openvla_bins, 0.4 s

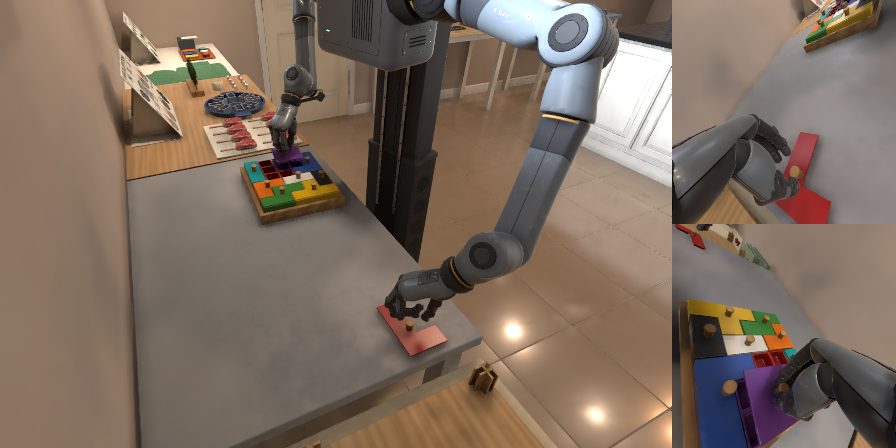R -160 -246 1268, -1 81 59, -49 51 -71, 5, tips 17 36 123, 25 58 125, 6 55 124, -13 42 57. L 155 177 780, 0 79 61, 97 15 -20, 31, tips 17 -23 124, 26 -70 124, 6 -71 125, -13 -40 67. Base. Camera 674, 0 -80 -61

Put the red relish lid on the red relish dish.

129 133 134 125 116 123 0 128 128 128 128 128 128 128 128 128 128 128 128 127 139 136 128 129 129 56 129 123 128 128 130 128 128 131 128 128 128 127 128 128 128
